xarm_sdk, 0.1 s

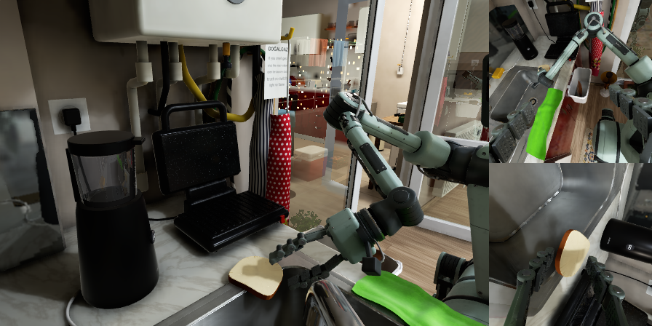R 675 -283 36, 58 -58 -57, 40 -41 82, 57. L 321 16 407, 31 -72 -62, -92 -38 -2, 116. Camera 1073 37 418, -63 -71 -31, -75 66 1
right.set_servo_cartesian([675.3, -283.3, 35.6, 125.1, -0.1, 44.9])
right.set_gripper_position(417)
left.set_servo_cartesian([320.8, 15.6, 406.6, -178.6, -51.6, -68.6])
left.set_gripper_position(850)

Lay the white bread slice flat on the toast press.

right.set_servo_cartesian([682.3, -294.0, 17.0, 125.1, -0.1, 45.0])
right.set_gripper_position(299)
left.set_servo_cartesian([320.8, 15.5, 406.6, -178.6, -51.6, -68.6])
